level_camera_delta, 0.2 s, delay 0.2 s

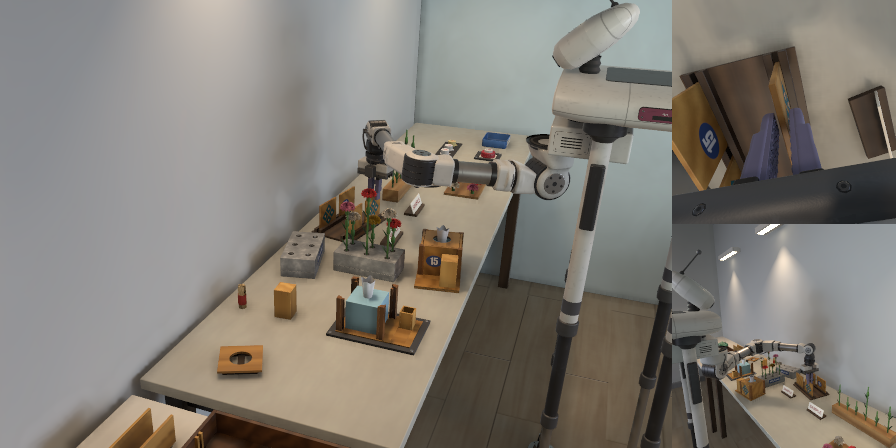R 141 842 2151, 0 100 1, 84 0 -54, 12. Base. Camera 1742, 1 40 92, 100 -2 0

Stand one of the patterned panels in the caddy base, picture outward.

R501488500500500500488 B500500500
